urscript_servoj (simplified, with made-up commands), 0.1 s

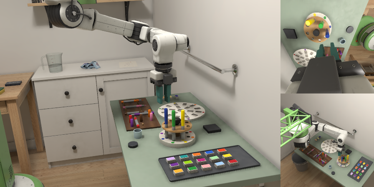R joints -33 74 97 111 -72 -91 -3, 681 -160 938, -1 3 -100, -97 -24 0, 23. Torso joints 487. Base. Camera 402 -1223 1334, 16 93 -32, 98 -19 -5
servoj([-0.5750, 1.2837, 1.7003, 1.9301, -1.2617, -1.5861, -0.0524])
rq_move(193)
set_torso([0.487])
set_base([0.000, 0.000, 0.0000])

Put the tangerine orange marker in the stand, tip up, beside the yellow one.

servoj([-0.6827, 1.3191, 1.7281, 1.9566, -1.3018, -1.6456, -0.1319])
rq_move(212)
set_base([0.000, 0.000, -0.0003])
